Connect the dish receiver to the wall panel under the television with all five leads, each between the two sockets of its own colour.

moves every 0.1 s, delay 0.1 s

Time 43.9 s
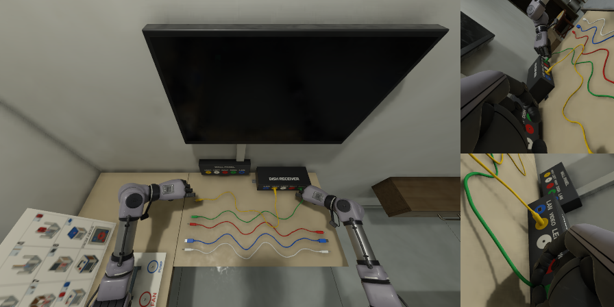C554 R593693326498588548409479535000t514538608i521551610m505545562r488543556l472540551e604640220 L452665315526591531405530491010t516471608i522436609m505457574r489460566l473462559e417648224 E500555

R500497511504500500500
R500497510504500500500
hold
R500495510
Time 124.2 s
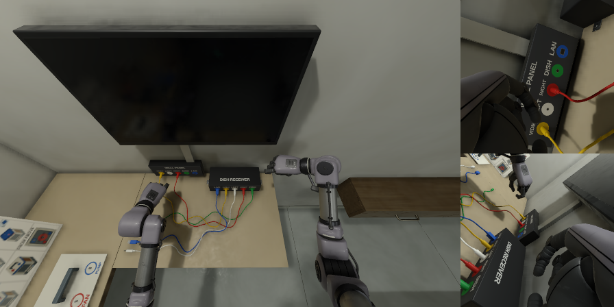C554 R547651337473591531405469507010t516529608i522564609m505543574r489540566l473538560e578642248 L415672319456581539457519412010t516471608i522436610m505456574r489460566l473462559e435654202 E500555

L480509480501482504500
L481510480501482504500
L482512481500481503500
L482512483500481503500
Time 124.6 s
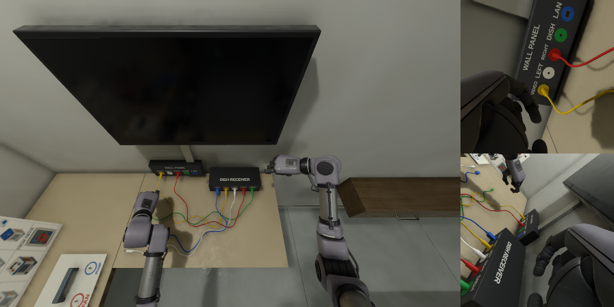C554 R547651337473591531405469507010t516529608i522564609m505543574r489540566l473538560e578642248 L406675309444579526481518403010t516471608i522436610m505456574r489460566l473462559e438654195 E500555

L484514485501481503500
L486515486501482503500
L488517488500482503500
L489518491500483503500
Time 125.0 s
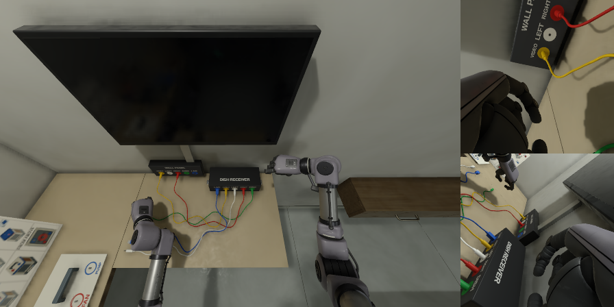C554 R547651337473591531405469507010t516529608i522564609m505543574r489540566l473538560e578642248 L399681301436576509508519402010t516471608i522436610m505456574r489460566l473462559e440654193 E500555

L492520494500489502500
L494521495500495501500
L497514497
hold
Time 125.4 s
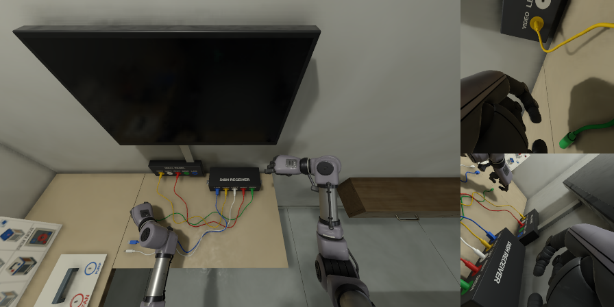C554 R547651337473591531405470507010t516529608i522564609m505543574r489540566l473538560e578642248 L395689298433575498525519405010t516471608i522436610m505456574r489460566l473462559e440654195 E500555

hold
hold
L500506501
L500514502
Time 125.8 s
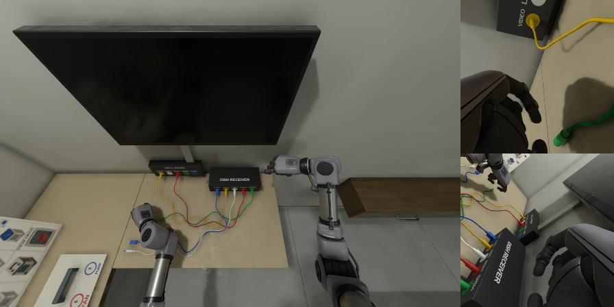C554 R547651337473591531405469507010t516529608i522564609m505543574r489540566l473538560e578642248 L395691297433574498525519405010t516471608i522436610m505456574r489460566l473462559e440654195 E500555

L500518502
L500518501
L500515501
L500511501
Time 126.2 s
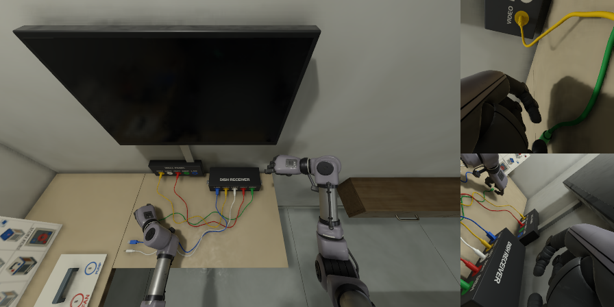C554 R547651337473591531405470507010t516529608i522564609m505543574r489540566l473538560e578642248 L395698298433574498525519405010t516471608i522436610m505456574r489460566l473462559e440654196 E500555

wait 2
L500502499
hold
Lt502498501i500502500
Lt501495501i499505500
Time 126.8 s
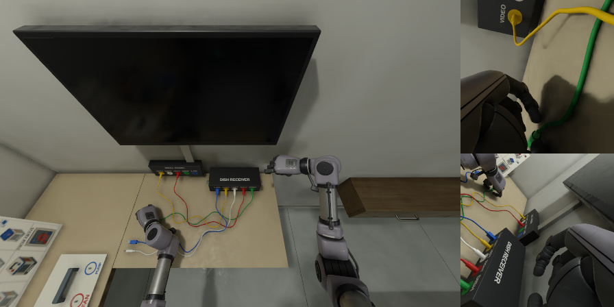C554 R547651337473591531405469507010t516529608i522564609m505543574r489540566l473538560e578642248 L395700298433574498525519405010t514471608i522436610m505456574r489460566l473462559e440654197 E500555

hold
Li499505500
Lt501498500i500505500
Lt501498500i500505500
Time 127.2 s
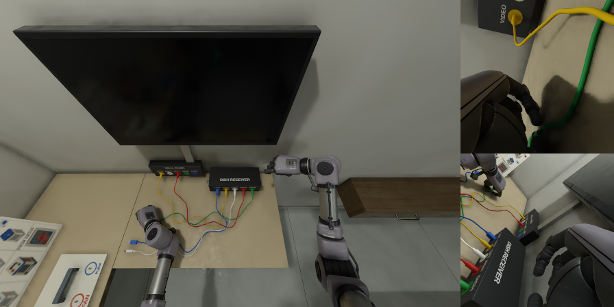C554 R547651337473591531405469507010t516529608i522564609m505543574r489540566l473538560e578642248 L395700299433575498525520405003t515466608i522441610m505456574r489460566l473462559e440654197 E500555

Lt501497500i500505500
L500502498t500497500i499505500
Lt500496500i499505500
Lt500501500i500501500
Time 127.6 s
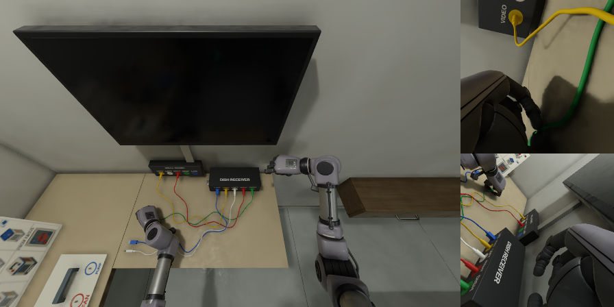C554 R547651337473591531405469507010t516529608i522564609m505543574r489540566l473538560e578642248 L395700299433575498524520405000t515464609i522446609m505456574r489460566l473462559e440654197 E500555

Lt501498498i500503498m500500499r500500499
Lt501495497i500505497m500500497r500500497l500500497
hold
Lm500500497r500500497
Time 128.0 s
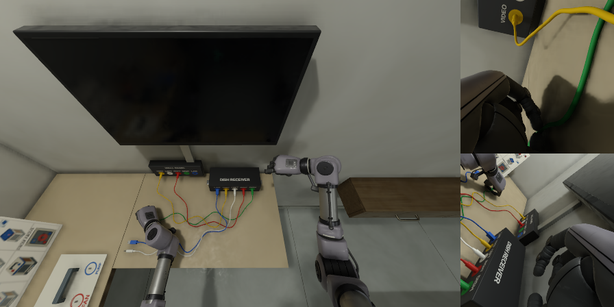C554 R547651337473591531405469507010t516529608i522564609m505543574r489540566l473538560e578642248 L395700299433575498525520405000t515463608i521446609m505456573r489460565l473462558e440654197 E500555

Lm500500497r500500497l500500498
Lm500500497l500500498
Lm500500497r500500497l500500498
Lt501494498m500500497r500499498l500499498
L500500498t501491496i499509496m500500497r500499498
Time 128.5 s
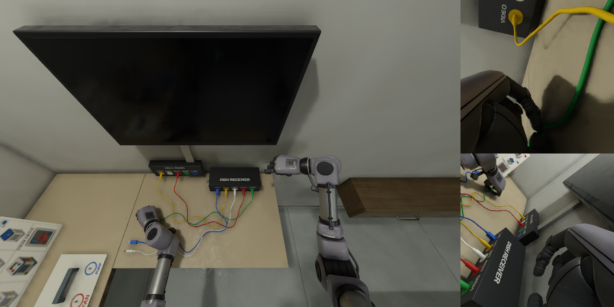C554 R547651337473591531405469507010t516529608i522564609m505543574r489540566l473538560e578642248 L395700299433575498524520405000t515463608i521446609m505456568r489460560l473462555e440654197 E500555

L500496499500501500500t502488495i499511494r500499498l500499498
L502487500500504500500t503488494m500499498r500499498
L504478502499508499500t503492496i500509495m500499498r500499498l500499498
L508474505498513497500t502495497i499506496m500499498
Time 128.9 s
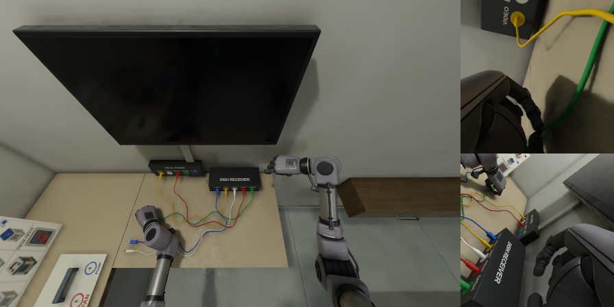C554 R547651337473591531405469507010t516529608i522564609m505543574r489540566l473538560e578642248 L395697299433575500522520404000t514462608i521447610m505456565r488458557l473461552e439654196 E500555

L513474508498516497500r500499499l500499499
L517476511499517497500t502493497i499507495
L520478514499518496500t503492497i500508495
L522481516498518496500t503491496i499509494
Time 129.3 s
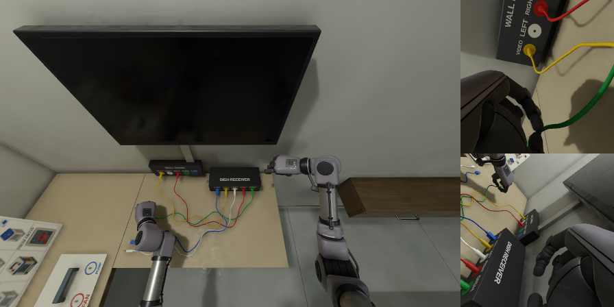C554 R547651337473591531405469507010t516529608i522564609m505543574r489540566l473538560e578642248 L401687302438578513501517401000t514462608i521447610m505455563r488457556l472460551e439654193 E500555

L524484517498517497500t503489495i499511493
L526486519498518496500t503488494
L526489519498518496500i499512492
L525491520499518496500t504488494
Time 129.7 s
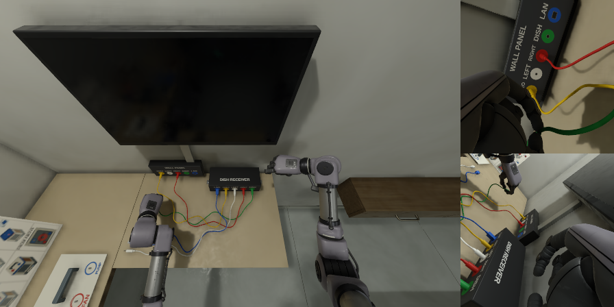C554 R547651337473591531405470507010t516529608i522564609m505543574r489540566l473538560e578642248 L411679310448581526476515404000t513462608i521447610m505455563r488457556l472460551e442655197 E500555

L525495519498517496500
L524497519498517496500
L523500519498518496500
L521502519498518496500
